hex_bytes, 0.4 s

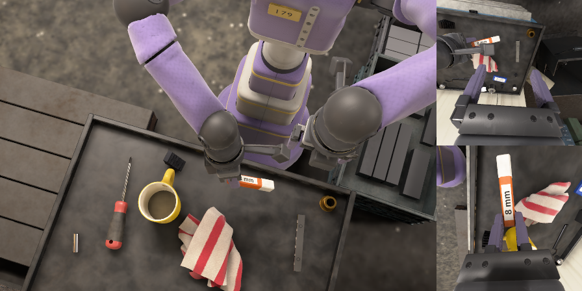R 31 843 139, 18 95 -27, 5 -28 -96, 17. L 153 657 150, 0 100 0, 96 0 -29, 68. Camera 976, 0 97 23, 100 0 0

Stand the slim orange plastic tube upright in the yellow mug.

6AE8D763A7864DB5FFFFF802805800800800800000
